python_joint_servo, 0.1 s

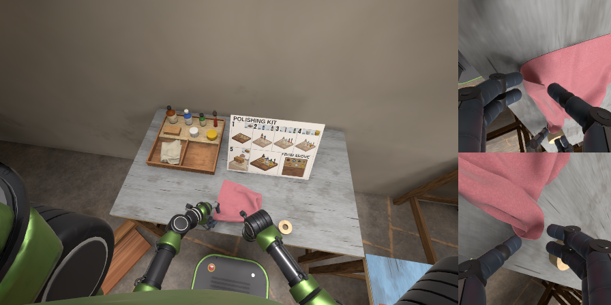R joints -40 -18 99 7 -79 82, 327 -97 42, 43 -35 -83, 59 -59 55, 29, tips 0 -24 145, 12 23 146, -12 21 146. L joints -3 -31 99 66 -29 117, 330 110 44, 19 -36 -92, 89 -32 31, 30, tips 0 24 146, 12 -22 146, -12 -23 146. Torso joints 786. Base. Camera 99 11 977, 52 8 -85, 16 -99 0
right.servo_j([-0.696, -0.316, 1.724, 0.119, -1.379, 1.432])
right.gripper.move(0.029)
right.move_thumb(0.000, -0.024, 0.145)
right.move_index(0.012, 0.023, 0.146)
right.move_middle(-0.012, 0.021, 0.146)
left.servo_j([-0.059, -0.540, 1.735, 1.158, -0.498, 2.048])
left.gripper.move(0.030)
left.move_thumb(0.000, 0.024, 0.146)
left.move_index(0.012, -0.022, 0.146)
left.move_middle(-0.012, -0.023, 0.146)
torso.move(0.786)
base.move(0.000, 0.000, 0.000)

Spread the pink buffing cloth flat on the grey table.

right.servo_j([-0.603, -0.342, 1.828, 0.231, -1.447, 1.441])
right.gripper.move(0.036)
right.move_thumb(0.000, -0.027, 0.145)
right.move_index(0.012, 0.027, 0.146)
right.move_middle(-0.012, 0.027, 0.146)
left.servo_j([-0.012, -0.545, 1.864, 0.905, -0.694, 2.160])
left.gripper.move(0.044)
left.move_thumb(0.000, 0.031, 0.146)
left.move_index(0.012, -0.030, 0.147)
left.move_middle(-0.012, -0.030, 0.146)
